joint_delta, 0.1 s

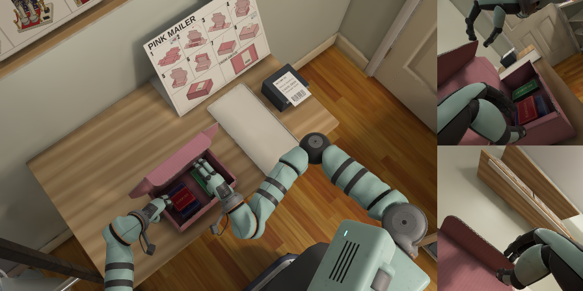R joints 88 22 -77 108 28 -135 147, 541 61 1092, 91 4 -42, 42 -12 90, 22, tips 13 25 104, 18 59 105, 4 59 106. L joints 80 73 -73 91 -62 59 113, 539 199 967, -4 -21 -98, -33 92 -18, 25, tips 12 -20 104, 18 -58 105, 4 -57 105. Torso joints 219. Base. Camera 217 257 2222, 28 -23 -93, -64 -77 0

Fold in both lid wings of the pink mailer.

R422546602568524530489501t500498501i500497500m500498500 L512535483545497431683499t500500500i500499500m500499500 B500500500
